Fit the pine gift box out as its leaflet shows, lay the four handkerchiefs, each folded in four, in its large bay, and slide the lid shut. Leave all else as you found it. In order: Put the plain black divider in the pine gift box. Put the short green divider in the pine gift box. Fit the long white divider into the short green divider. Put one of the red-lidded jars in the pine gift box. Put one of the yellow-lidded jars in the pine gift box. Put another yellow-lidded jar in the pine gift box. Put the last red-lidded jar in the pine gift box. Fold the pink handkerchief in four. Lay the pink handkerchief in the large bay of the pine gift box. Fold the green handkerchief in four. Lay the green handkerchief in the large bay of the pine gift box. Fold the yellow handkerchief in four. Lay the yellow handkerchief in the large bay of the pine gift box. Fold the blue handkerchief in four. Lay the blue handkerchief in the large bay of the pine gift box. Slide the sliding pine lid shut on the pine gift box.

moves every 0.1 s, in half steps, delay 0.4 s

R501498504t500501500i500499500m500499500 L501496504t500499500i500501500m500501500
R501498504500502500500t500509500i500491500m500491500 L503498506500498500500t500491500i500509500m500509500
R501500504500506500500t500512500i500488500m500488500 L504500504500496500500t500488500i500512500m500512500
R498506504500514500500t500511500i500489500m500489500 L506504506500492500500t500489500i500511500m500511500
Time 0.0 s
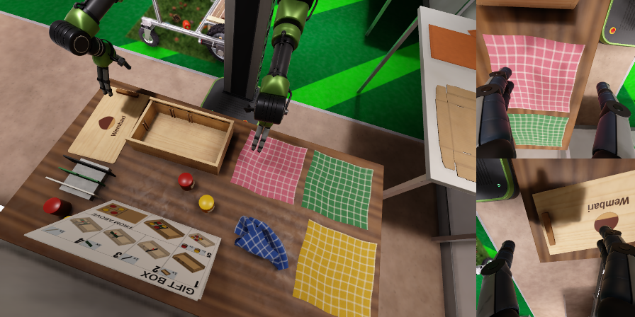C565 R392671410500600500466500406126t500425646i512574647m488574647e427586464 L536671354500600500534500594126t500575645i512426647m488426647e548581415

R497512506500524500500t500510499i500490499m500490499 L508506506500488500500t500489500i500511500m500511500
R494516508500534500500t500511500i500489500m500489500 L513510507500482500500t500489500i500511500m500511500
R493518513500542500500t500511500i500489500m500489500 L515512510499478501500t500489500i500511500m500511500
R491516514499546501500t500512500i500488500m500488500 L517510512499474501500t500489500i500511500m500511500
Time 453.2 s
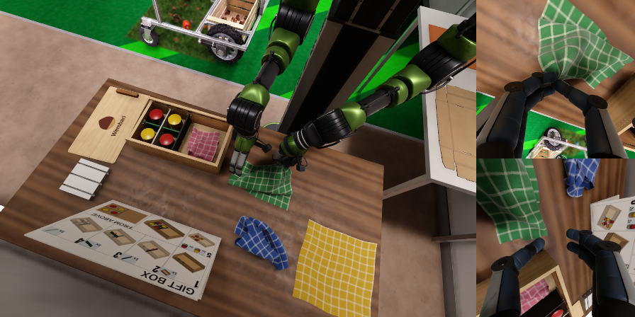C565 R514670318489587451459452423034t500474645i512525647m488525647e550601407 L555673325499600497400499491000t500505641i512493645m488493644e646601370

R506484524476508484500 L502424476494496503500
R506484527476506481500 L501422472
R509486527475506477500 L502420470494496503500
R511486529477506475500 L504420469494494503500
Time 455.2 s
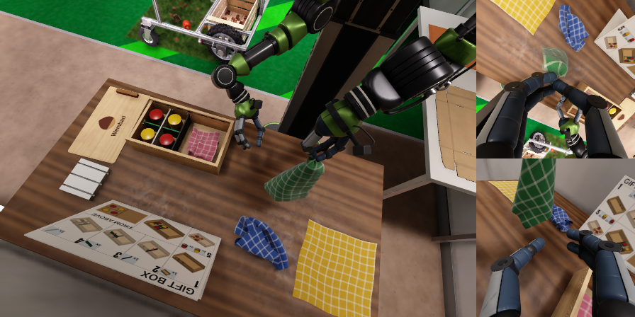C565 R524660335520538410414462465034t500474646i512525647m488525647e566600422 L555611303493598484403490480000t500505641i512493645m488493644e638598362

R511496509492498486500 L503472494499498501500
R507498504 L504484499
L503492500
hold
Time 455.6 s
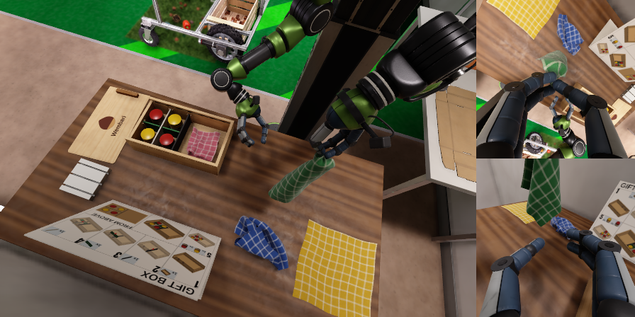C565 R528658338527525407409475467034t500474646i512525647m488525647e565600420 L555602301493598482403489477000t500505641i512493645m488493644e634597359

hold
hold
hold
hold
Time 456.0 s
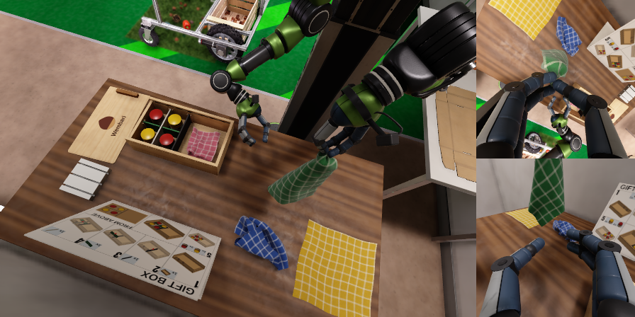C565 R529658338529521406408478467034t500474646i512525647m488525647e564601419 L555599300493598481403489476000t500505641i512493645m488493644e632596358

hold
hold
hold
hold
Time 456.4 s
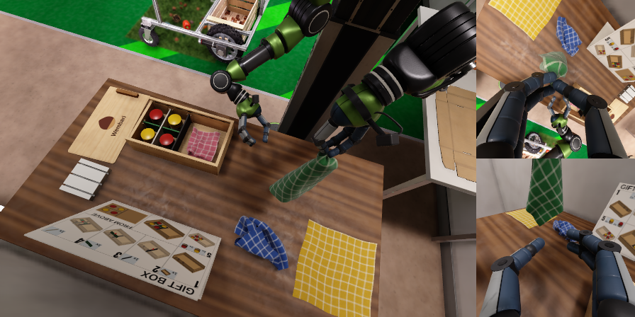C565 R529658338529521406408478467034t500474646i512525647m488525647e564601419 L555599300493598481403489476000t500505641i512493645m488493644e632596358

hold
hold
hold
hold
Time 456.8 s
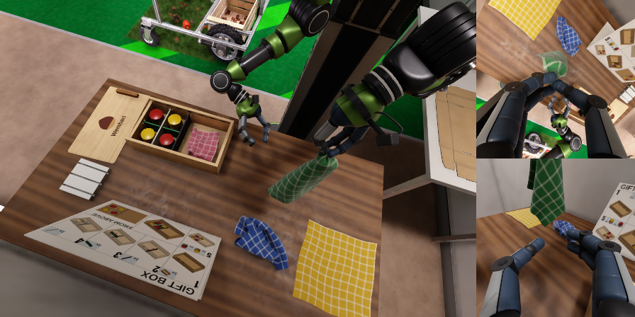C565 R529658338529521406408478467034t500474646i512525647m488525647e564601419 L555599300493598481403489476000t500505641i512493645m488493644e632596358

hold
hold
hold
hold
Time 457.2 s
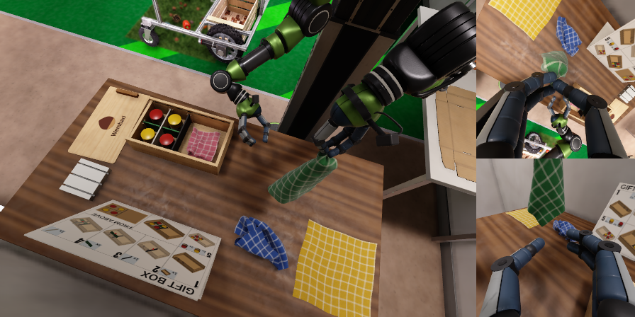C565 R529658338529521406408478467034t500474646i512525647m488525647e564601419 L555599300493598481403489476000t500505641i512493645m488493644e632596358

hold
hold
hold
hold
